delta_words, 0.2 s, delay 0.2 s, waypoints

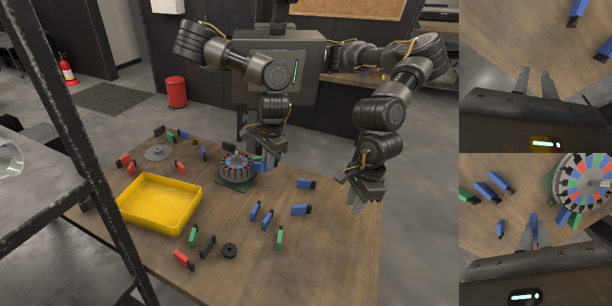R 119 510 616, 0 100 -1, -50 0 87, 11. L 350 548 471, 0 100 0, -6 0 100, 25. Base. Camera 641, -1 60 80, 100 1 0

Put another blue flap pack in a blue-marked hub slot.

R left 54 down 3 away 7 ccw 3 close 11 L left 1 tipaway 0 B500500500
